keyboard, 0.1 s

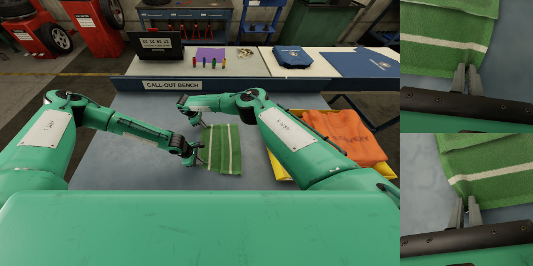R 28 678 511, 52 85 -7, -12 0 -99, 9. L 5 678 268, 52 85 -6, -12 1 -99, 7. Base. Head 0 56. Camera 1496, 0 83 56, 100 0 0

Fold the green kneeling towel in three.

R> s2 x5 L> w2 x1
